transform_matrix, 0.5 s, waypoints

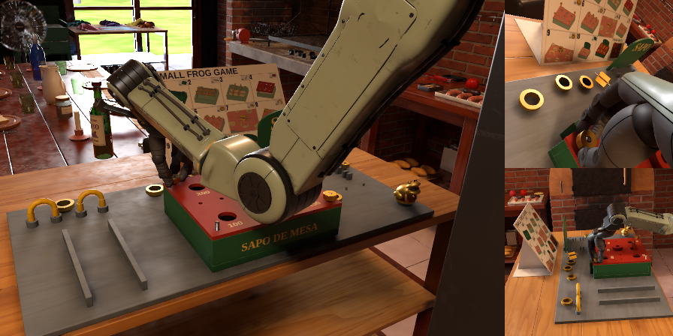R 631 210 109, 1 0 -100, 70 -72 0, 17, tips 13 38 148, 31 73 150, 8 75 149, -13 52 68. Base. Camera -285 308 522, 88 -27 -39, -28 -96 3
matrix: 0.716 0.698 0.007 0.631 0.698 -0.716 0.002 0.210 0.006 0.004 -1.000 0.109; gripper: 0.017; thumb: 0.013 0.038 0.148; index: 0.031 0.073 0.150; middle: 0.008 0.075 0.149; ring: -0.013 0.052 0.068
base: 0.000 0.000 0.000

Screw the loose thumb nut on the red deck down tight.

matrix: 0.583 0.812 0.001 0.631 0.812 -0.583 0.002 0.210 0.002 0.000 -1.000 0.109; gripper: 0.020; thumb: 0.013 0.037 0.148; index: 0.031 0.074 0.150; middle: 0.008 0.077 0.149
